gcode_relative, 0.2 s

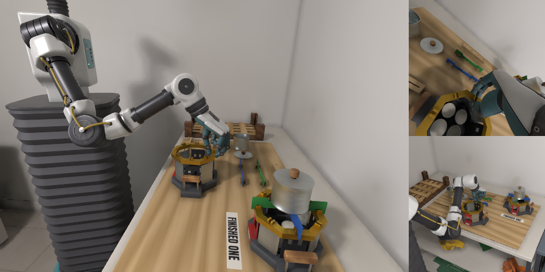R 505 -391 117, -8 2 -100, 96 -28 -9, 8, tips 15 34 124, 24 57 125, 7 57 125, -11 42 56, -22 42 50. Base. Camera 353 -969 391, 19 92 -35, 98 -20 1

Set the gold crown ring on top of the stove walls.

G91 G1 X2.0 Y0.7 Z-4.1 A-0.2 B-0.5 C0.6 S0.0
